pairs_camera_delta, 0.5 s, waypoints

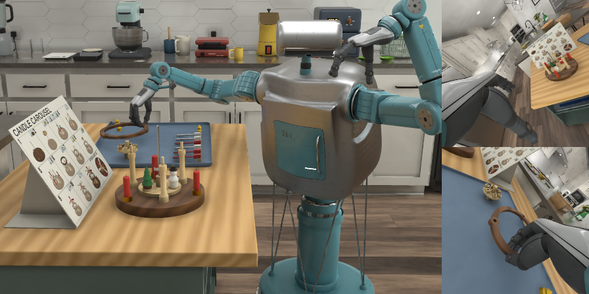R -311 -94 2177, 1 95 30, -76 20 -61, 11, tips 15 33 124, 25 58 125, 8 59 125. L 335 -183 1419, -24 95 19, 89 13 44, 96, tips 15 12 123, 21 -106 124, 4 -106 125. Base. Camera 626, 0 -96 -30

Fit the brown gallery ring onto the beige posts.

R: position x=-12 y=-186 z=-76 rotation rx=-0.4 ry=+5.1 rz=+1.5 grip=-11 thumb thumb_x=+5 thumb_y=+27 thumb_z=-11 index index_x=-3 index_y=-15 index_z=-6 middle middle_x=-2 middle_y=-14 middle_z=-7 | L: position x=+0 y=+0 z=+0
